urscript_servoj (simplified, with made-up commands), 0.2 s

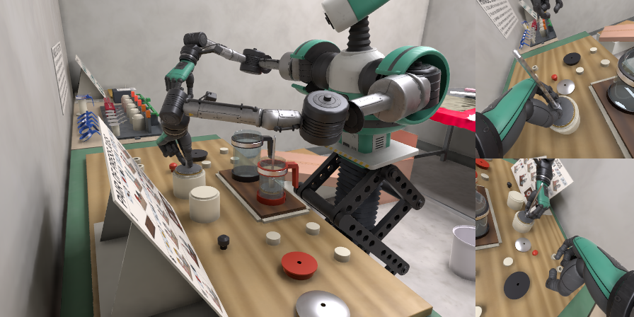R joints 91 74 -67 105 98 -69 -9, 511 -278 225, 0 0 -100, 77 64 0, 11, tips 18 28 107, 17 66 108, 7 43 74, -10 40 66, -21 39 59. L joints 87 9 -71 45 108 -80 -42, 571 -36 116, -30 -5 -95, -17 99 0, 8, tips 16 -35 124, 23 -58 125, 6 -58 125, -10 -43 56, -22 -42 51. Torso joints 232. Base. Camera 799 831 466, -38 -85 -36, -92 40 1
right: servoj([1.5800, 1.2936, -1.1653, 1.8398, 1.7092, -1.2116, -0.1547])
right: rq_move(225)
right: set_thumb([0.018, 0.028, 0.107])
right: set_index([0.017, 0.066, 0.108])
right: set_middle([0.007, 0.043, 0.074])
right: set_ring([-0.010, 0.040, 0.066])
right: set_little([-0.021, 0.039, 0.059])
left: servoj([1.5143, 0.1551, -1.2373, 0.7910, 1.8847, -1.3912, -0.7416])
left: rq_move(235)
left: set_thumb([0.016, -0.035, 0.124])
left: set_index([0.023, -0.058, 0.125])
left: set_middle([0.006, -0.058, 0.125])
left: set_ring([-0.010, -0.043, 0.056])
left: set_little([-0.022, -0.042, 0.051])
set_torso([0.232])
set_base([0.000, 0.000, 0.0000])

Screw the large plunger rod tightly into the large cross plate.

right: servoj([1.5808, 1.2898, -1.1655, 1.8367, 1.7086, -1.2130, -0.1540])
right: rq_move(224)
right: set_thumb([0.017, 0.028, 0.106])
right: set_index([0.018, 0.066, 0.107])
left: servoj([1.5404, 0.0773, -1.2531, 0.6400, 1.9208, -1.4657, -0.8856])
left: rq_move(255)
left: set_thumb([0.016, -0.049, 0.119])
left: set_index([0.022, -0.048, 0.121])
left: set_middle([0.006, -0.054, 0.123])
left: set_ring([-0.010, -0.042, 0.056])
set_base([0.000, 0.000, -0.0002])
